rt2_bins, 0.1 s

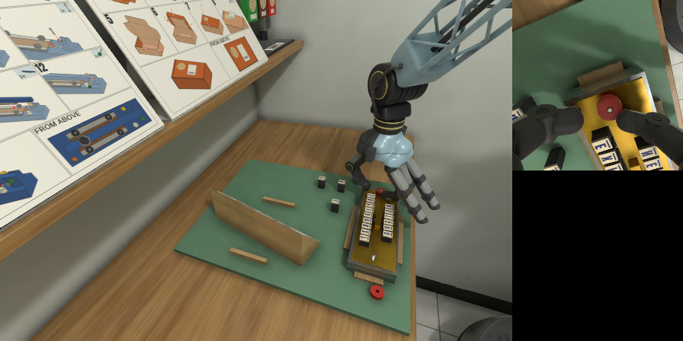R 669 -16 53, 0 0 -100, -90 43 0, 31, tips 0 -26 158, 30 124 157, 0 28 161, -30 123 158. Camera 696 589 511, 37 -74 -56, -91 -40 -8

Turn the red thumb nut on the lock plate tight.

0 121 130 128 128 128 128 216 128 128 128 128 128 128 128 127 128 128 128 128
